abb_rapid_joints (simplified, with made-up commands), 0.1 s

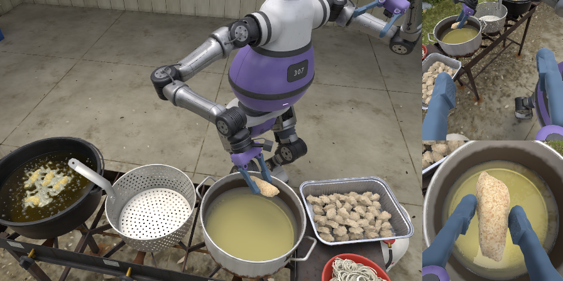R joints 32 76 -28 97 -102 57 0, 556 -494 206, 62 14 -77, 23 -97 1, 40. L joints 71 30 -26 116 -71 81 8, 374 54 501, -3 -91 -42, -97 -8 23, 100. Torso joints 221. Camera 976 -915 960, -61 36 -70, 51 86 0
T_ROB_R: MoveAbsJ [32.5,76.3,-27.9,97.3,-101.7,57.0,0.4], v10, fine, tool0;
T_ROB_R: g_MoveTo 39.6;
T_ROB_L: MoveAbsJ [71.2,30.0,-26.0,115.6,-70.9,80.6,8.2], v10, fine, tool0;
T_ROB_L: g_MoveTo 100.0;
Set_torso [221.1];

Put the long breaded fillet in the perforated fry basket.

T_ROB_R: MoveAbsJ [25.5,85.9,-27.2,99.0,-99.4,50.7,7.3], v400, fine, tool0;
T_ROB_R: g_MoveTo 34.9;
T_ROB_L: MoveAbsJ [71.3,30.0,-26.0,115.6,-70.9,80.6,8.3], v10, fine, tool0;
